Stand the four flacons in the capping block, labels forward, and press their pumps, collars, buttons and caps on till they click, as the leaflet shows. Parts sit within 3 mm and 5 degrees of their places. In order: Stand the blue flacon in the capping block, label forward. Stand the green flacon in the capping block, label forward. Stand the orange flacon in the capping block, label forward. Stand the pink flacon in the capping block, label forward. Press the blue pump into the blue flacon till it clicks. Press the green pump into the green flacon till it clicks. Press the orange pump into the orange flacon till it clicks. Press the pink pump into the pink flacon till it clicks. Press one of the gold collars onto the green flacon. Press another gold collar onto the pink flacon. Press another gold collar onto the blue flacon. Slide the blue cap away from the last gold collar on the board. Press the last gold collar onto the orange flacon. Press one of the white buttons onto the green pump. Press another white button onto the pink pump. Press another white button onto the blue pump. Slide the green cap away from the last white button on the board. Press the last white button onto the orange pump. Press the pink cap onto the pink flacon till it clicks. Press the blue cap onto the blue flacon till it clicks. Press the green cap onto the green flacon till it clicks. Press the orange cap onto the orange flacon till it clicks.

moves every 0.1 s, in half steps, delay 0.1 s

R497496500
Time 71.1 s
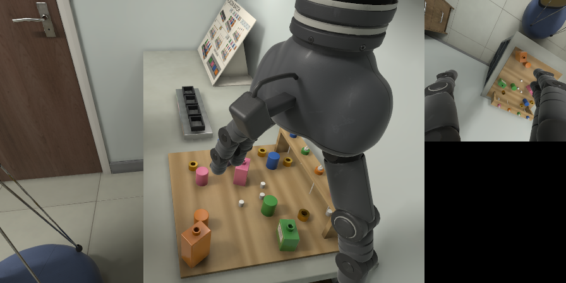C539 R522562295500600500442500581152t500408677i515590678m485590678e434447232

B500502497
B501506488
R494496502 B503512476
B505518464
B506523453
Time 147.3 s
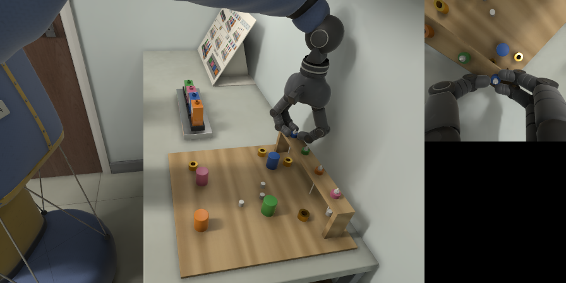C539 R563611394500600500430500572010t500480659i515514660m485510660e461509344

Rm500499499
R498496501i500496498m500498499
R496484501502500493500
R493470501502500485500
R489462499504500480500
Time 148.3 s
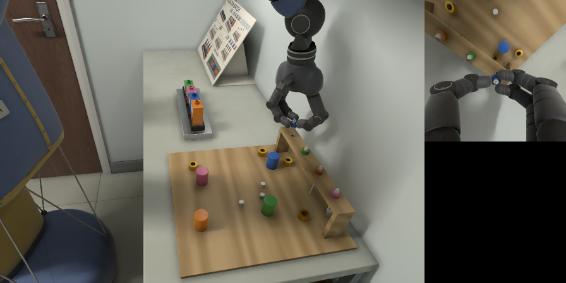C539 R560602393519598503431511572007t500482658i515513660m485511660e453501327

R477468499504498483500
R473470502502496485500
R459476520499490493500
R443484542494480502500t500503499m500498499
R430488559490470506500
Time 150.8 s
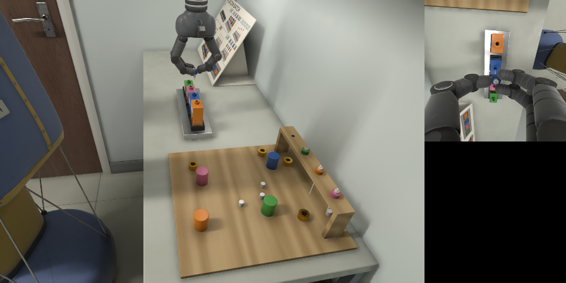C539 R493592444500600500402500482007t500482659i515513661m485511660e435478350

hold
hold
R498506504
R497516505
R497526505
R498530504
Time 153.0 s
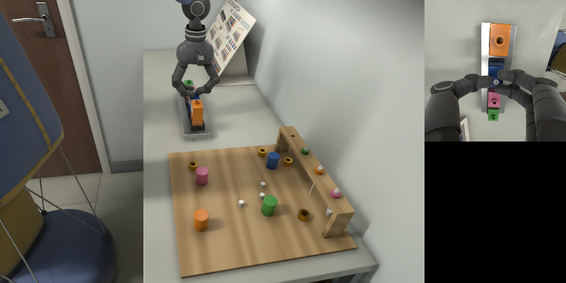C539 R493612445500600500402500482006t500483658i515513660m485510659e444487351

R498514501t500516491
R498518501
R498522501t500517490i500485492m500487493
hold
hold
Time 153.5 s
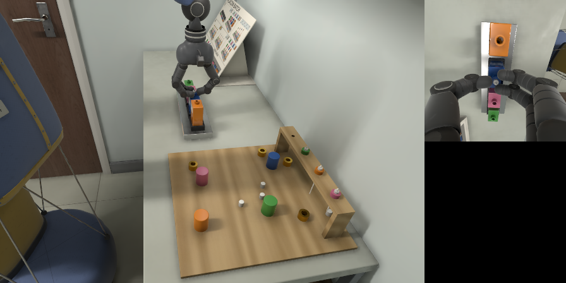C539 R493613445500600500402500482006t500483658i515513658m485510658e445487351

hold
R498512501t500510495i500490497m500492497
R498506501t500502500i500498500m500498500
R498500501t500499500i500501500m500501500
R498498501t500497500i500502500m500503500
Rt500496500i500504500m500504500
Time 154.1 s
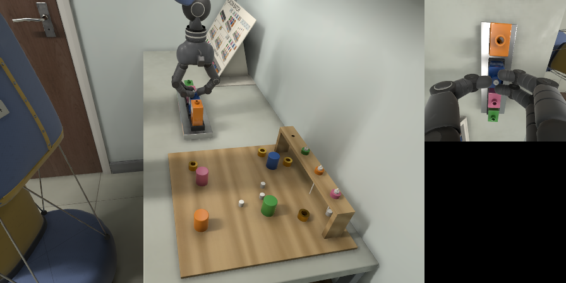C539 R493612445500600500402500482007t500482658i515514659m485510659e445487351

Rt500494500i500506500m500508500
Rt500496500i500507501m500510501
Rt500498500
R498492501t500499501i500504501m500506501
R505474496500502500500t500494501i500507501m500507501
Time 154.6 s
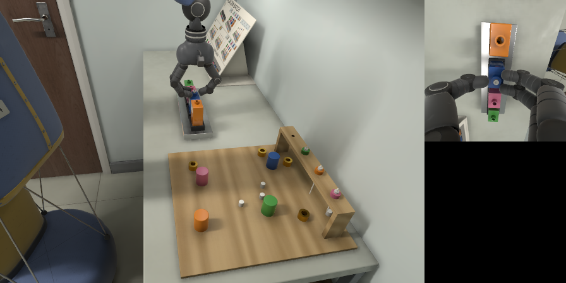C539 R493612445500600500402500482022t500476658i515521659m485521660e445487351

R517454485500506500500i500506501
R538450464500516497500t500496500m500504500e484484479
R559458443500524497500e491492468
R574474430500530497500e504506462
R579490426502532496500e511514461
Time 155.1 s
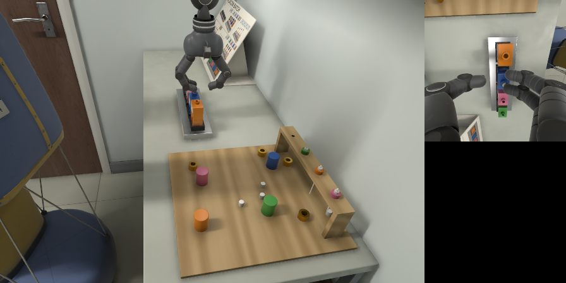C539 R501603437501600500400501493033t500471658i515527660m485527660e441484346

R580496427502532496500
R577494427500530494500
R579492426500532494500
R579494426500532494500
R579496426502532496500e516520478
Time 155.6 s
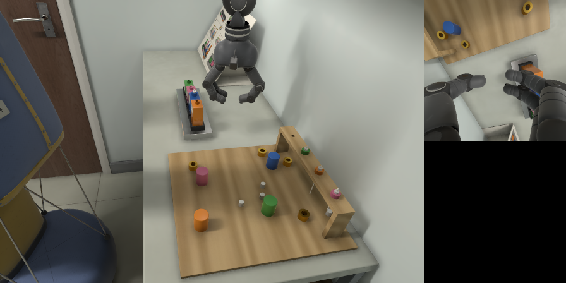C539 R523601416505600502403504523033t500471658i515527660m485527660e444488335

R580494424502532496500
R580492427500532494500
R580494427502530493500
R577496427503530495500
R577496427502532496500
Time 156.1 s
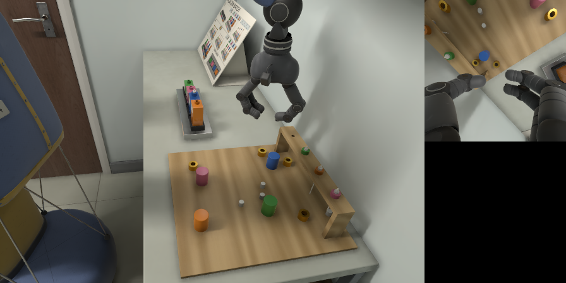C539 R545600395508600502414506550033t500471658i515527660m485527660e448494328

R571500435502528496500
R562506446502524496500e534550484
R545512460502518496500
R529518475500512497500
R513512491
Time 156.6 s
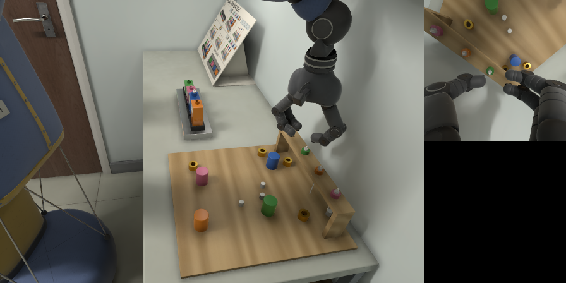C539 R563602378511599503429506570033t500471658i515527660m485527660e455504324

R503506500
hold
R498500501
hold
hold
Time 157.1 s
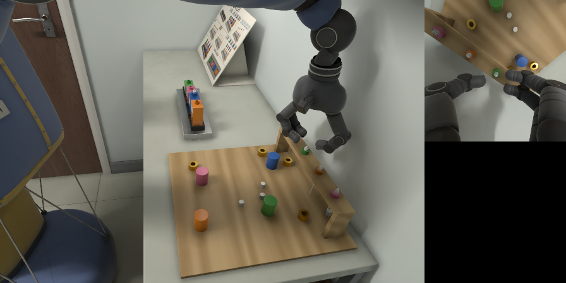C539 R566604376512599502430506571033t500471658i515527660m485527660e456506323

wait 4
R498496504
hold
hold
hold
R498512501498502507500t500507500i500495500m500495500
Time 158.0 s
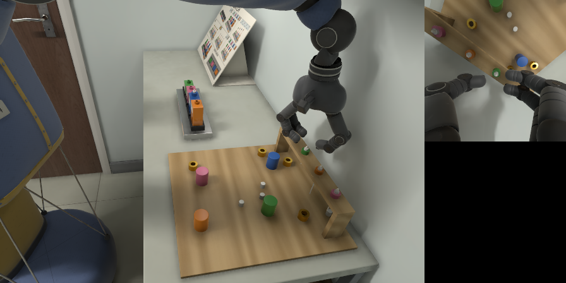C539 R566604377512599502430507571033t500471658i515527660m485527660e456506324

R501526502496502517500
R502530506496500517500i500495500m500495500
R501522507498500510500t500503500i500495500m500495500
R496512501498500504500i500495500m500495500
R496506498497500503500t500502500i500495500m500495500
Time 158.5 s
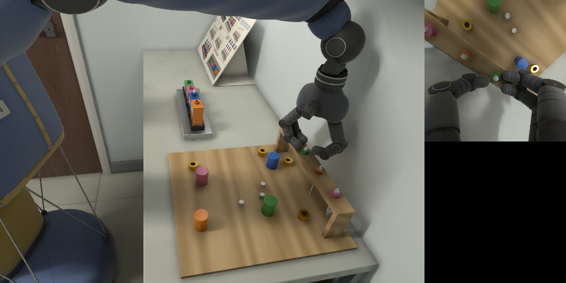C539 R566610377502600501431501572021t500478658i515522660m485522660e461510333

R498502501498500501500t500503500i500495500m500495500
Rt500503500i500495500m500495500
Rt500504500i500495500m500495500
Rt500504500i500495500m500495500
Rt500499500i500501500m500495500
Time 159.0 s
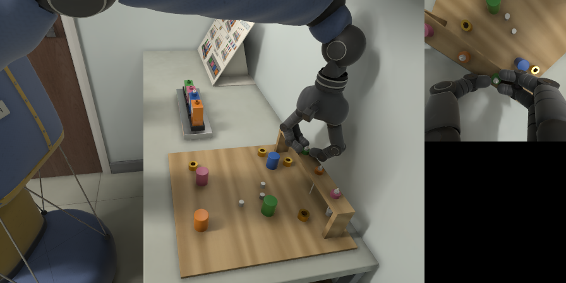C539 R566611377500600500430500572011t500481659i515515660m485514660e462511334

Ri500501499m500495500
R497500503m500495500
Rt500503499i500497499m500500499
Rt500505498i500495499m500500499
Rt500504499i500496499m500501499
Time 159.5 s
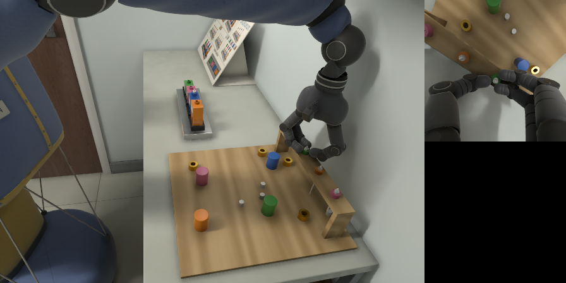C539 R566611377500600500431500572009t500481659i515516660m485508660e462511334

R498494501t500503499
R496484501500500494500t500503499i500496498m500499499
R494472502502500490500
R492464499504500486500t500504498i500495498m500498499
R492464499504500486500
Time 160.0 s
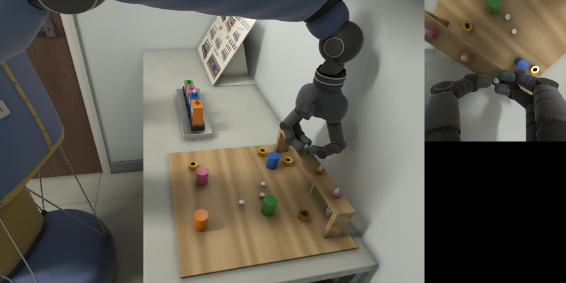C539 R566609377504600501431502572007t500483659i515515660m485509659e460509330

R490464501504500486500t500503499
R487468503502500487500i500495498
R481472509501498489500m500499500
R475476520501494492500i500494497
R462486544500488497500e489484499
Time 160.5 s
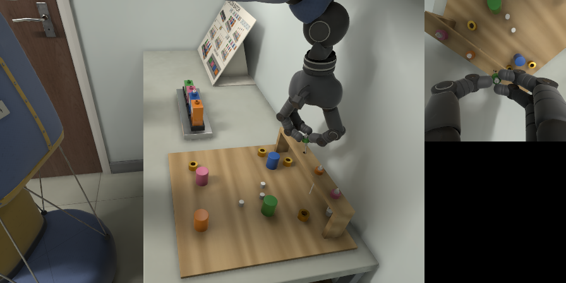C539 R563600377516599503431509572005t500484658i515514661m485508659e453503319

R447494567498482501500
R439498583495478504500
R436498585495478504500
R435498586495478504500
R435498584495476504500e497484545
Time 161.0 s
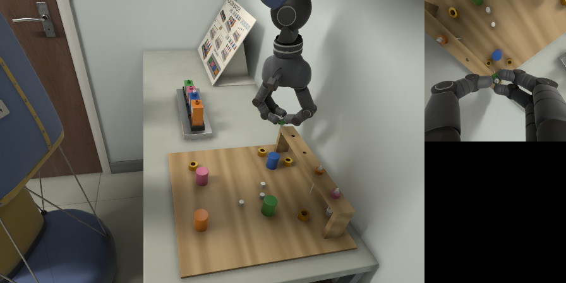C539 R550599394516599503420511559005t500484658i515514661m485508659e450498323

R433498588497476505500t500503499i500494496m500500501
R433498588497478505500i500493496
R435498586497476505500
R438498587497476505500
R435498586497478505500e498490555
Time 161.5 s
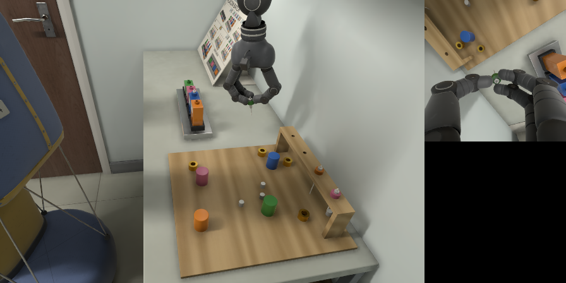C539 R533599417512599502409510540004t500484658i515514661m485508659e449493334

R433498588498478504500e496490556
R435498586498476504500e497492554
R435500586498476504500
R436500585498478507500
R436498585498478507500
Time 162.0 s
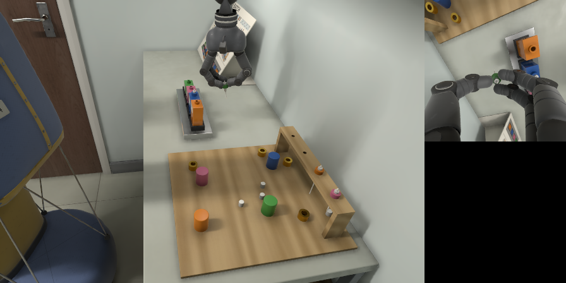C539 R515599441508600501402507519004t500484658i515514661m485508659e447490349

R435498586498476504500
R435498586498476504500
R436498585500478506500e489498566
R436500585500478506500
R441506576501480504500
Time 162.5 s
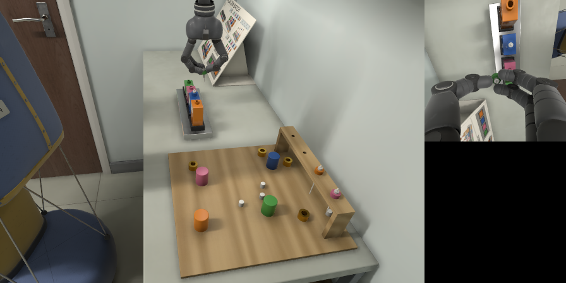C539 R498599464503600500400503497004t500484659i515514661m485508659e445488367

R452512563500482503500
R466516546500486503500m500501501
R475516530500492503500
R486514515
R495508504
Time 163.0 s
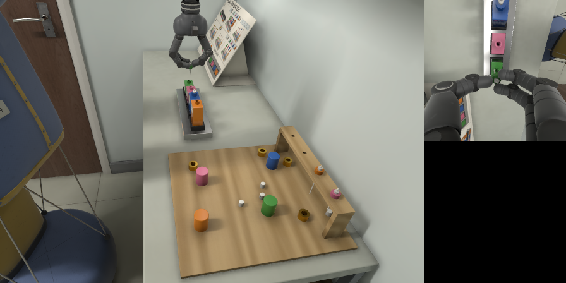C539 R487603480500600499402499482004t500484658i515514661m485508660e444490379

R497502500
hold
hold
hold
R498500501
hold
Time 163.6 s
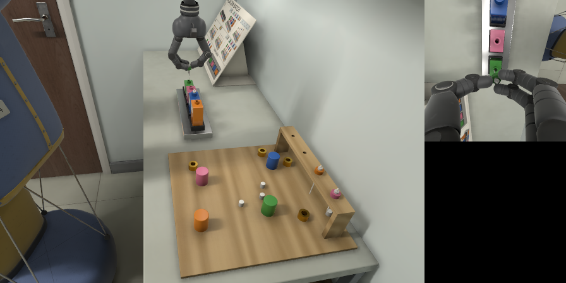C539 R486604480499600500402499483004t500484658i515514661m485508660e444491379

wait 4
R499498498
hold
R499498498
hold
hold
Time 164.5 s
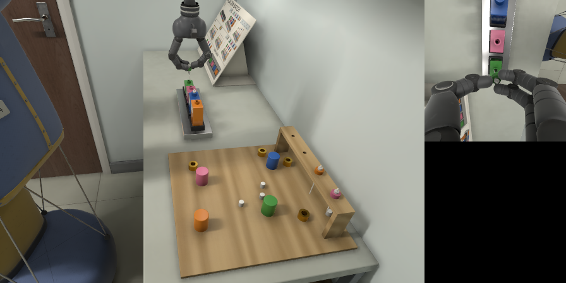C539 R487605480499600500402499483004t500484658i515514661m485508660e444491379

R499498498503498503500
R499500498504498507500
R502500499505500512500
R500500500505502512500
R500502500506500510500
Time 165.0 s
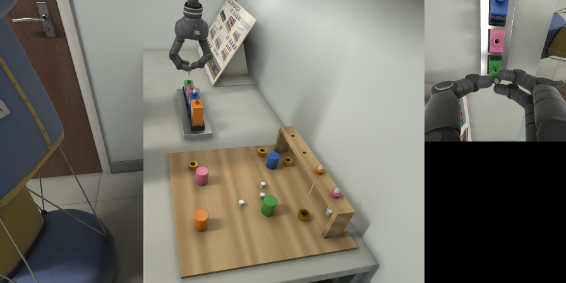C539 R487605479493600503402494482004t500484658i515514661m485508660e447493377

R497506500505500509500
R497516500502500506500
R497530500
R498540501
R498542501
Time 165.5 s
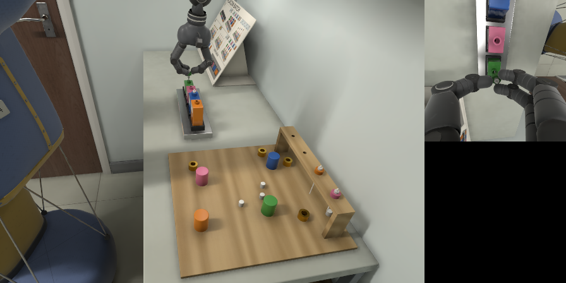C539 R487610479488599505402489482004t500484658i515514661m485508660e451498374

R497534500
R497524500e510512502
R498510501
hold
Ri500493496m500500501
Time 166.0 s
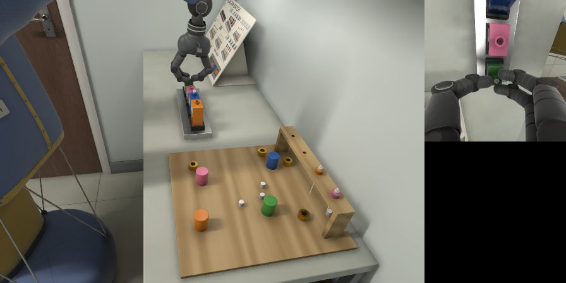C539 R487617479488599506402489482004t500484658i515514661m485508659e454501374

Ri500492495
Rt500505498i500490494m500498500
Rt500511495i500486492m500494498
Rt500516491i500482489m500490495
R497504500
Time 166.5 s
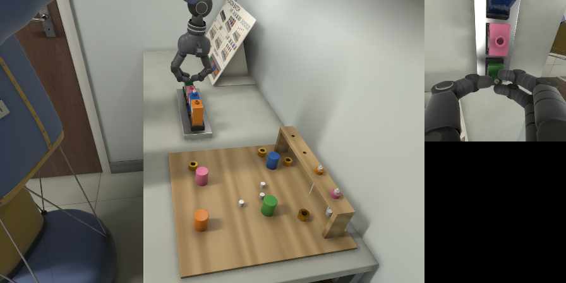C539 R487617479488599506402489482004t500484658i515514660m485508659e454501374

R497506500t500517491i500481488m500490495
R497510500m500493497
R497514500m500496499
R497518500
R496520501t500516489i500482491m500493495
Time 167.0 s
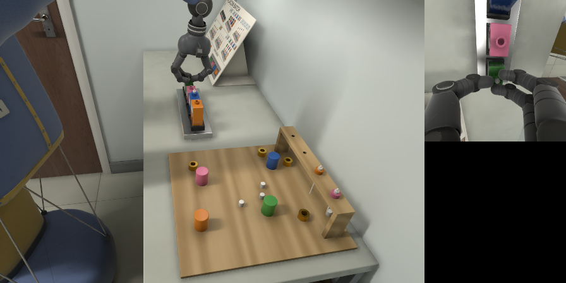C539 R487617479488599505402489482001t500485658i515515660m485502657e454502374

R496522501
hold
hold
R497512500t500513493i500486495m500495497
R497506500t500504498i500495499m500498499
R496502501t500499500i500501500m500501500
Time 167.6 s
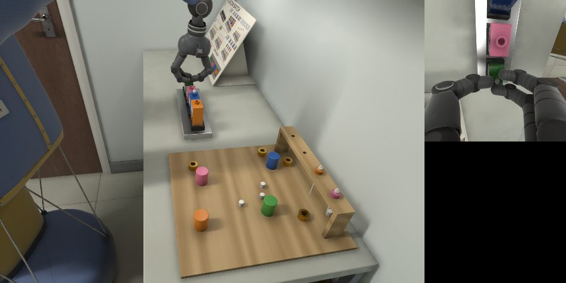C539 R487617479488599505402489482001t500485657i515515660m485503657e454502375

R494498500t500497500i500502500m500502500
R494496500t500496500i500504500m500504500
Rt500495501i500505501m500506501
Rt500494501i500510501m500519503
Ri500510501m500522504
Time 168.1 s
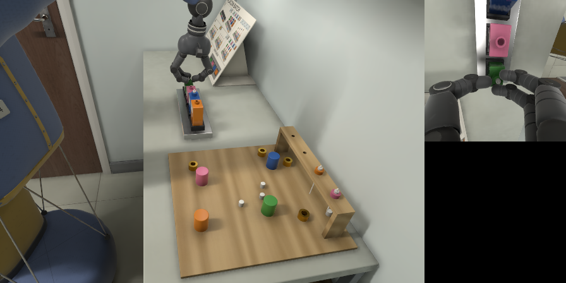C539 R487617479488599505402489482007t500482658i515517659m485504656e454502374

Ri500505500m500519503
Ri500498500m500506501
Rm500499501
Rm500496500
hold
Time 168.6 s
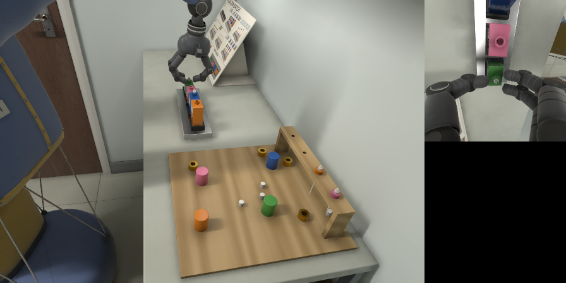C539 R487617479488599505402489482024t500477658i515523660m485524660e455502374

R498498501
hold
hold
R506476492500502500500t500494500i500506500m500506500
R517454480499504498500
R534446454497510497500
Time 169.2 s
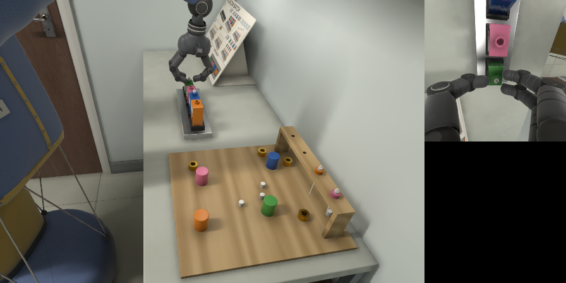C539 R488614478488599506402489483027t500474658i515524660m485524660e453499372

R547456432497516497500
R555472417497520497500e497486445
R560484410497520497500e500490442
R560490410496520495500e501496443
R560492413498522494500e502500448
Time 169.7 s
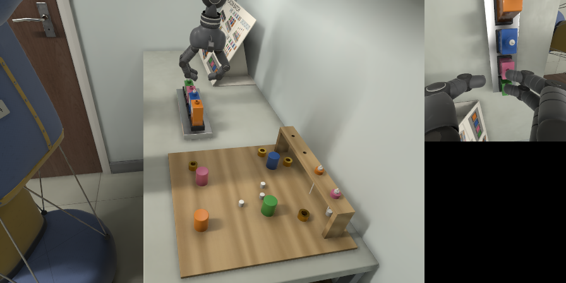C539 R501606460491599505400491497034t500471658i515527660m485527660e452495360

R558492414498522494500
R560492410496522495500
R558492412496520495500
R558492414498520494500
R560492413498522494500
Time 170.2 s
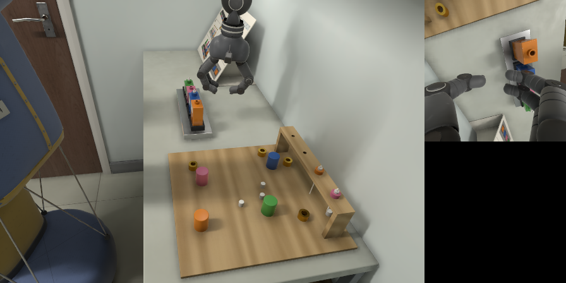C539 R517604435496600505402495517034t500471658i515528660m485528660e451495345

R560492413498522494500e501504462
R560492413498520494500e499504466
R558492414498520494500e501506465
R560492413498522494500e504510465
R560492413498522494500e504512468
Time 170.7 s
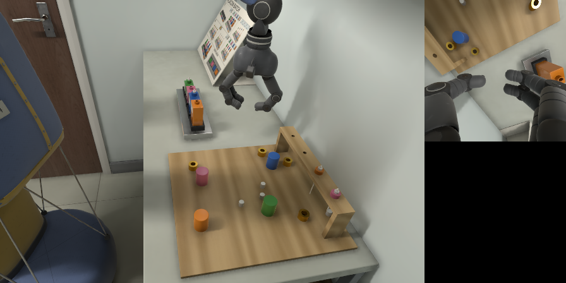C539 R535602408502600504408500538034t500471658i515528660m485528660e451497330

R558492414499520496500e503514470
R558492412500522494500
R560492413499522493500
R558492414498520494500
R558492414499520496500
